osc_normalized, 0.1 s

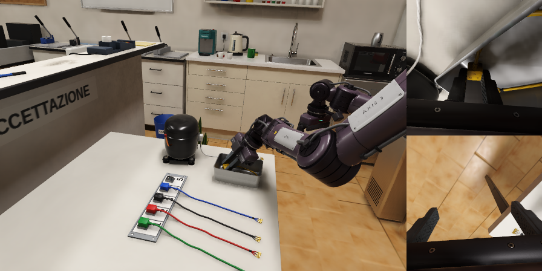R 512 -40 104, 0 0 -100, 0 100 0, 110. L 615 250 29, 39 40 -83, -92 17 -36, 21. Camera -52 745 537, 78 -45 -43, -48 -88 5

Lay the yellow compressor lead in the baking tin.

[0.000, 0.000, 0.000, 0.000, 0.000, 0.000, -1.00, 0.000, 0.000, 0.000, 0.000, 0.000, 0.000, 0.35]
